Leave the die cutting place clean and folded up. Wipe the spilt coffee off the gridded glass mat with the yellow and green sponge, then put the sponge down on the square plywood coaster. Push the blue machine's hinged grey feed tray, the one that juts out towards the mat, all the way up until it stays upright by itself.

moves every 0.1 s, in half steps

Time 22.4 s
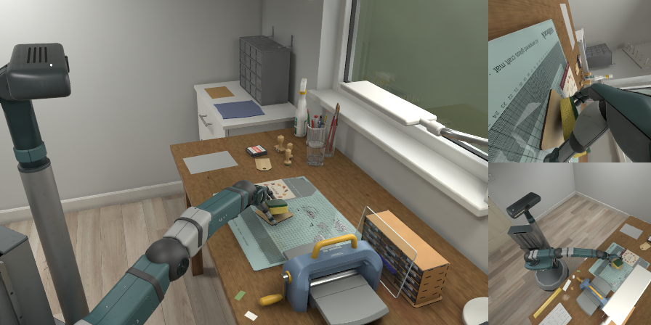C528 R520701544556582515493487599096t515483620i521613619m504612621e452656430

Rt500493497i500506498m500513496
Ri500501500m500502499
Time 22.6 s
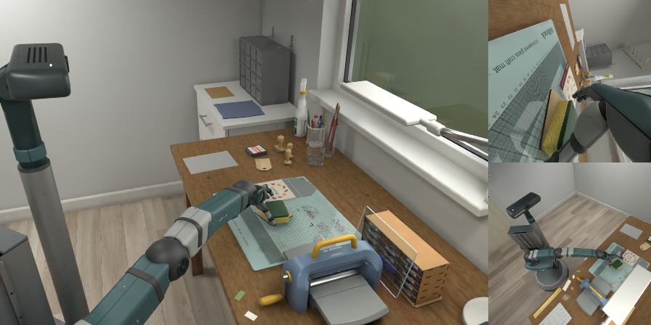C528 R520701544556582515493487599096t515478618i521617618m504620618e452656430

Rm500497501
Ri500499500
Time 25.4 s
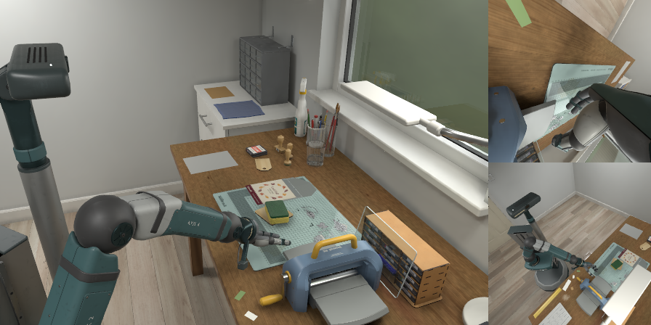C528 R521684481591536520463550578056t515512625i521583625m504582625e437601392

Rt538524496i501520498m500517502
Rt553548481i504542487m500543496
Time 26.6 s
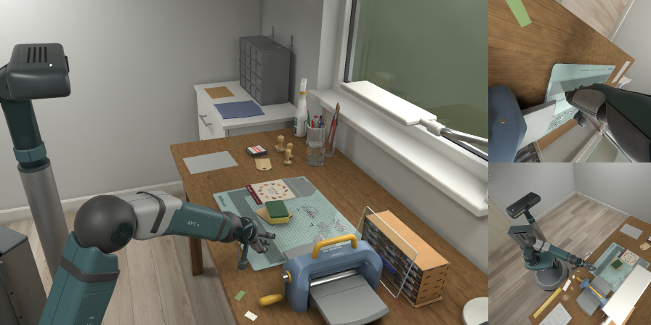C528 R521684481591536520463550578000t538583594i529617618m505539574e437601392

Rt492497499i500492504
Rt497497500m500501495
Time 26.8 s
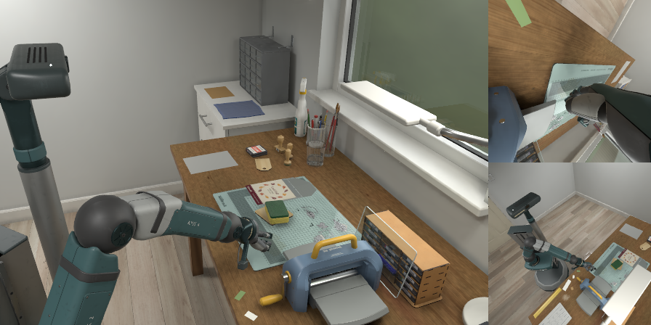C528 R521684481591536520463550578000t533581593i529613620m505540565e437601392

R500502498t500497502
R506512492498500498500t500497502
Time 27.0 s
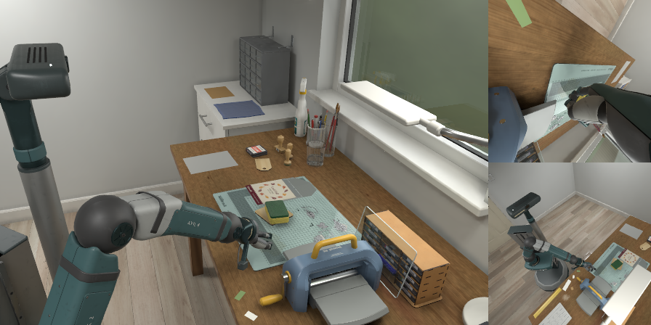C528 R521685481591536520463550578000t533579594i529610622m505540564e437601392

R512526484496500496500t500498501
R520538476494498492500
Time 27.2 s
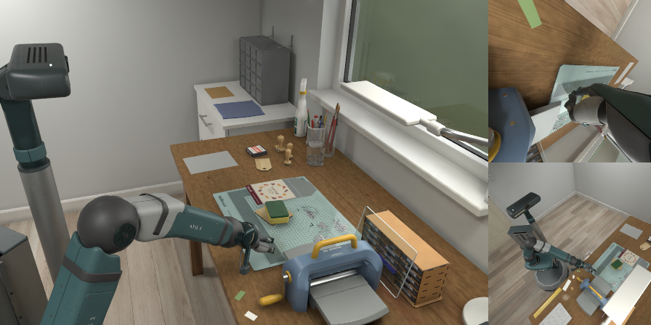C528 R523688479592534520464552577000t533578595i529610622m505540564e439602392

R526544472494498490500
R532536482496500494500
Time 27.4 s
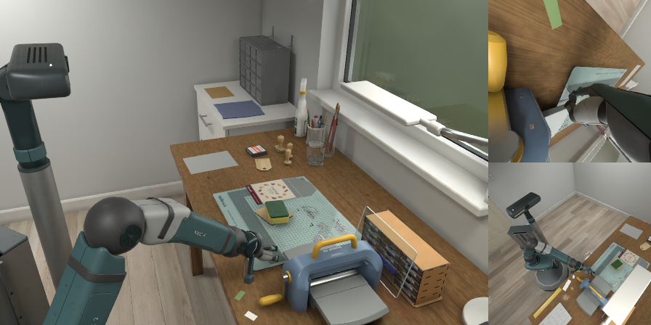C528 R526693476593532519465555576000t533578595i529610622m505540564e441603393

R536522494496502498500
R532500502498504502500
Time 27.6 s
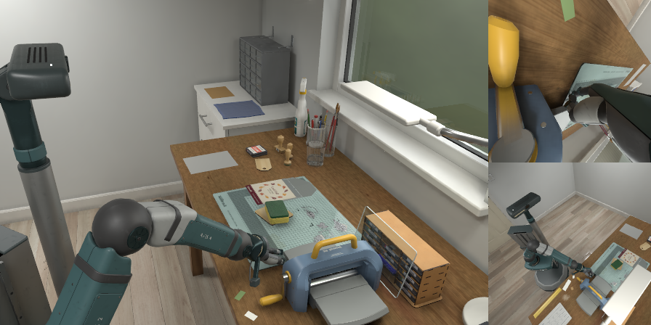C528 R530694476593532518466556575000t533578595i528609622m505540564e443605394

R526484506498504504500
R520466506496506508500
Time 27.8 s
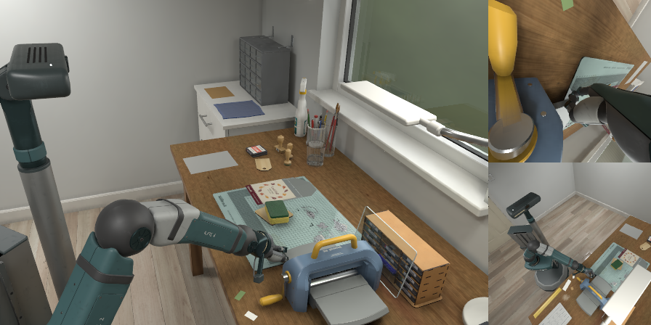C528 R532692476593534516466556575000t533578595i530611621m505540564e444606395

R514452504494506514500
R514442500494508516500i499499500
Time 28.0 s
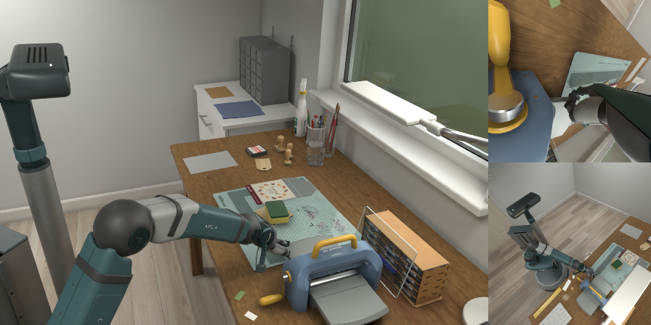C528 R533687477591540513465556575000t533578595i530612621m505540564e444605394

R514442494494510518500
R516446488494512518500i498498501
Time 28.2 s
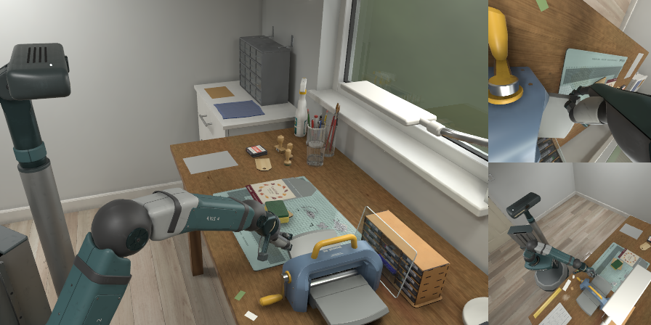C528 R534681476588546508464556575000t533578595i530612621m505540564e444604393

R518450480494514516500i498497501
R516458474494514516500
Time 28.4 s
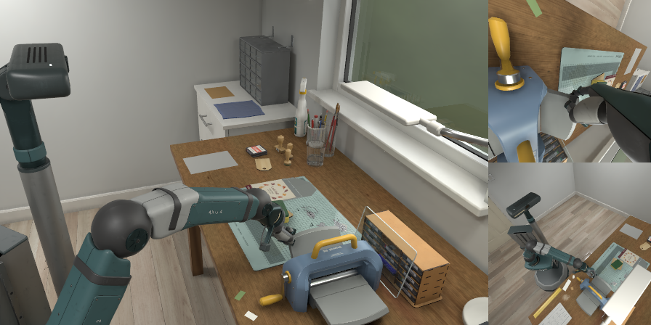C528 R536676473586552503464555575000t533578595i529611621m505540564e444604392

R516464470494514516500i498497501
R516470468496514514500
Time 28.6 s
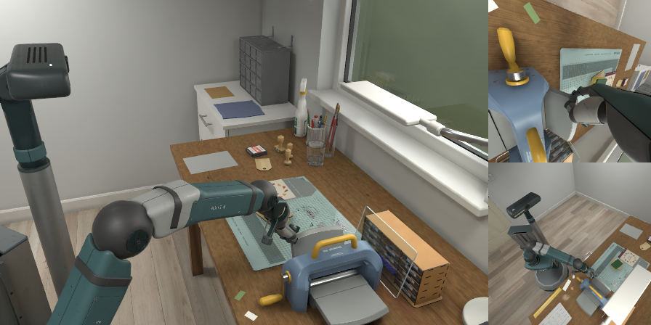C528 R537673470582557498465555576000t533578595i528610621m505540564e444604392

R514478470496512510500
R512488470498508506500
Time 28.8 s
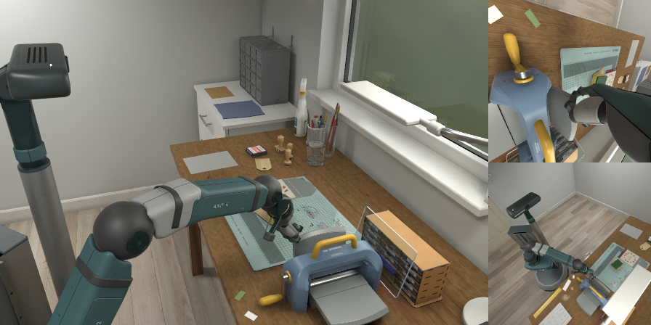C528 R538671467580559494466555577000t533578595i528609621m505540564e445604391

R512496470498508504500
R510498474
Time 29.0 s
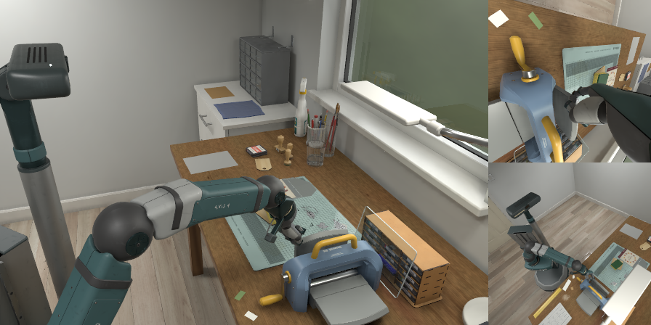C528 R539671464579560491467554577000t533578595i527611621m505540564e445604390

R508500478500504500500i501500500
R508502476500504500500i502497501
